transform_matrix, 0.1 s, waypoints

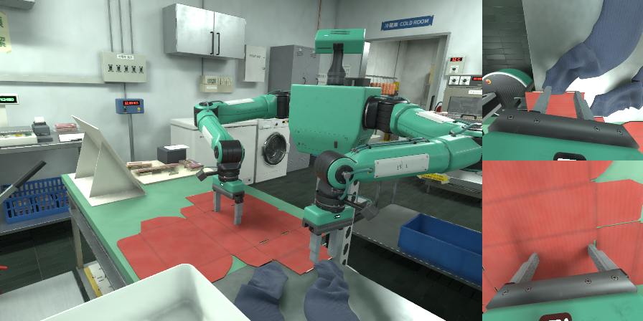R 640 -51 15, 0 0 -100, -16 -99 0, 100. L 680 301 48, 1 0 -100, 94 -34 1, 46. Base. Camera 1260 538 427, -73 -63 -26, -66 75 4
right matrix: 0.987 -0.163 0.003 0.640 -0.163 -0.987 0.000 -0.051 0.003 -0.001 -1.000 0.015; gripper: 0.100
left matrix: 0.338 0.941 0.009 0.680 0.941 -0.338 -0.002 0.301 0.002 0.009 -1.000 0.048; gripper: 0.046
base: 0.000 0.000 0.000

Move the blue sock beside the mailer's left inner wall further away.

right matrix: 0.987 -0.161 0.001 0.640 -0.161 -0.987 0.006 -0.051 0.000 -0.006 -1.000 -0.001
left matrix: 0.349 0.937 -0.001 0.661 0.937 -0.349 -0.003 0.309 -0.003 0.000 -1.000 0.036
base: 0.000 0.001 0.001
